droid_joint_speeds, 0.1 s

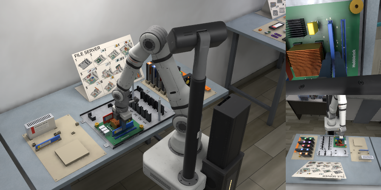R joints -17 20 138 0 23 114, 391 104 40, 0 0 -100, -99 12 0, 5. Torso joints 509. Base. Camera -610 945 1208, 57 -57 -59, -71 -70 -1

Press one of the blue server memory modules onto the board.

[0.00, 0.13, -0.01, 0.00, -0.11, 0.00, 0.97, -0.002, 0.000, 0.000, 0.00]
